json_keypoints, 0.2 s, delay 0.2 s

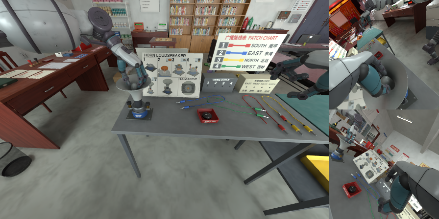R 661 -357 1076, 41 19 -89, 69 57 44, 38, tips 22 18 144, 22 98 145, 9 54 93. L 719 233 1013, -2 2 -100, 7 100 2, 35, tips 21 -30 153, 30 -85 155, 6 -86 155. Base. Camera 252 12 1273, 74 11 -66, 14 -99 0
{"right": {"points": [611.1, -379.7, 1183.0, 640.8, -373.5, 1063.4, 680.6, -340.3, 1089.0], "thumb": [21.7, 18.0, 143.8], "index": [22.3, 98.1, 145.0], "middle": [8.7, 54.2, 92.8]}, "left": {"points": [720.8, 229.8, 1133.0, 720.8, 260.0, 1013.6, 716.7, 205.1, 1012.4], "thumb": [21.3, -30.2, 153.5], "index": [29.6, -85.4, 154.9], "middle": [5.6, -86.0, 154.5]}, "base": [0.0, 0.0, 0.000]}

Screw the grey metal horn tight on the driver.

{"right": {"points": [611.1, -380.1, 1182.8, 640.7, -374.0, 1063.1, 680.6, -340.8, 1088.6], "thumb": [21.6, 18.7, 143.8], "index": [21.8, 98.4, 145.0], "middle": [8.7, 54.2, 92.9]}, "left": {"points": [719.1, 229.3, 1133.5, 703.2, 252.5, 1013.7, 734.2, 207.8, 1013.3], "thumb": [21.1, -30.4, 153.5], "index": [29.5, -85.3, 154.9], "middle": [5.6, -85.9, 154.4]}, "base": [-0.1, 0.0, -0.001]}
